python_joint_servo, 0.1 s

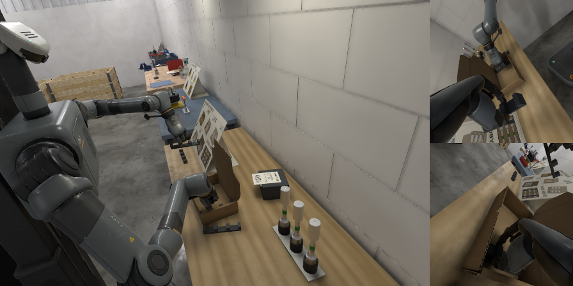R joints 25 42 -61 112 32 -53 -9, 471 -44 844, 18 -18 -97, 30 95 -12, 9, tips 16 29 123, 25 64 124, 6 44 66, -13 42 59. L joints 8 76 -14 134 80 -68 -39, 458 251 1031, 20 24 -95, -17 96 21, 9, tips 17 -29 124, 25 -66 125, 6 -44 66, -13 -43 59. Torso joints 748. Base. Camera 273 -745 1548, 30 83 -48, 91 -40 -13
right.servo_j([0.432, 0.732, -1.063, 1.946, 0.567, -0.932, -0.150])
right.gripper.move(0.009)
right.move_thumb(0.016, 0.029, 0.123)
right.move_index(0.025, 0.064, 0.124)
right.move_middle(0.006, 0.044, 0.066)
right.move_ring(-0.013, 0.042, 0.059)
left.servo_j([0.144, 1.326, -0.240, 2.334, 1.402, -1.183, -0.672])
left.gripper.move(0.009)
left.move_thumb(0.017, -0.029, 0.124)
left.move_index(0.025, -0.066, 0.125)
left.move_middle(0.006, -0.044, 0.066)
left.move_ring(-0.013, -0.043, 0.059)
torso.move(0.748)
base.move(0.000, 0.000, 0.000)

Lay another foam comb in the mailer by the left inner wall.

right.servo_j([0.432, 0.732, -1.063, 1.945, 0.567, -0.933, -0.151])
right.gripper.move(0.006)
right.move_thumb(0.016, 0.030, 0.123)
right.move_index(0.025, 0.063, 0.124)
right.move_ring(-0.014, 0.042, 0.059)
left.gripper.move(0.000)
left.move_thumb(0.018, -0.034, 0.123)
left.move_index(0.025, -0.059, 0.123)
left.move_middle(0.006, -0.044, 0.065)
left.move_ring(-0.014, -0.043, 0.058)
